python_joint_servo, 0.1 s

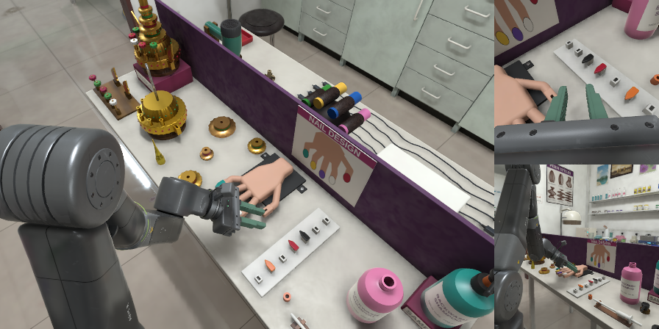R joints -30 37 117 -80 54 -32, 516 41 82, 51 -63 -58, -78 -62 0, 26. Torso joints 336. Base. Camera 216 -161 792, 47 37 -80, 59 -81 -3
arm.servo_j([-0.517, 0.640, 2.048, -1.397, 0.950, -0.558])
arm.gripper.move(0.026)
torso.move(0.336)
base.move(0.000, 0.000, 0.000)

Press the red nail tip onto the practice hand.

arm.servo_j([-0.507, 0.670, 1.969, -1.233, 1.035, -0.591])
